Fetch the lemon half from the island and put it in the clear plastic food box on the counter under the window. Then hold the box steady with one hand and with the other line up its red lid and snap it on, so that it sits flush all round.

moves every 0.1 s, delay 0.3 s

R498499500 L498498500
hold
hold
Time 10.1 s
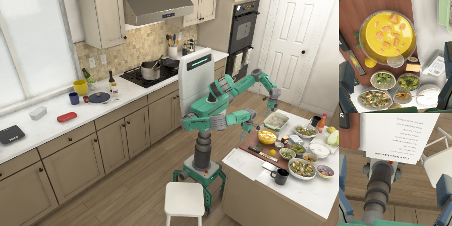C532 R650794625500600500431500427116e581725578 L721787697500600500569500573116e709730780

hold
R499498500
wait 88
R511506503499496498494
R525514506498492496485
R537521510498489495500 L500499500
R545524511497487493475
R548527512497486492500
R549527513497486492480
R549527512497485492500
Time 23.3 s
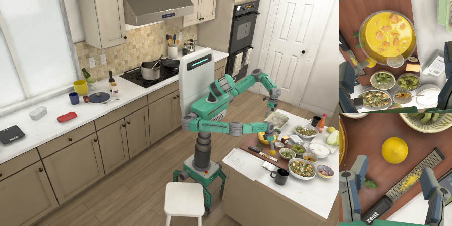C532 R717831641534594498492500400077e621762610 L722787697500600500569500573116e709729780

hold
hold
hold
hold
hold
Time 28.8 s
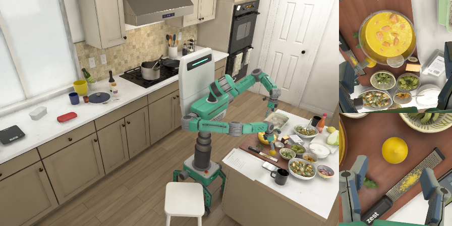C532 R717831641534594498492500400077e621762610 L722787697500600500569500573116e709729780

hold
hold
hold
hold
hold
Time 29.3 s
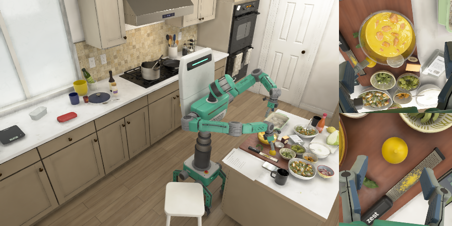C532 R717831641534594498492500400077e621762610 L722787697500600500569500573116e709729780

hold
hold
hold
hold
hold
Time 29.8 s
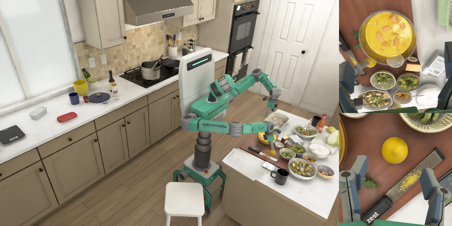C532 R717831641534594498492500400077e621762610 L722787697500600500569500573116e709729780

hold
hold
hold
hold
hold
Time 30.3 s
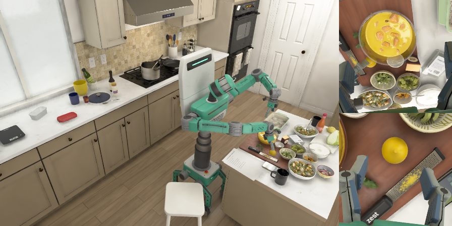C532 R717831641534594498492500400077e621762610 L722787697500600500569500573116e709729780

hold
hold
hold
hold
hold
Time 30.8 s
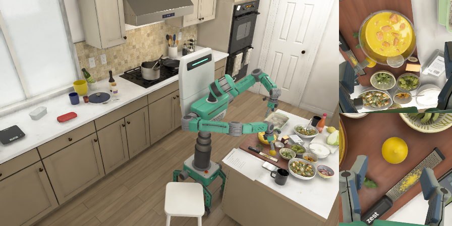C532 R717831641534594498492500400077e621762610 L722787697500600500569500573116e709729780

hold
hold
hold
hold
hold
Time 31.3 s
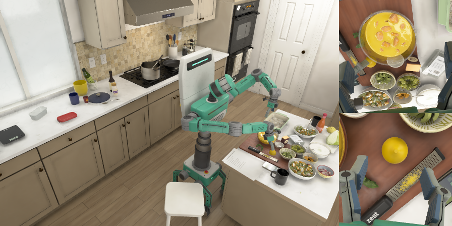C532 R717831641534594498492500400077e621762610 L722787697500600500569500573116e709729780

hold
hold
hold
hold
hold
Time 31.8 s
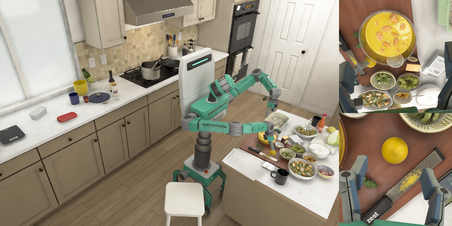C532 R717831641534594498492500400077e621762610 L722787697500600500569500573116e709729780

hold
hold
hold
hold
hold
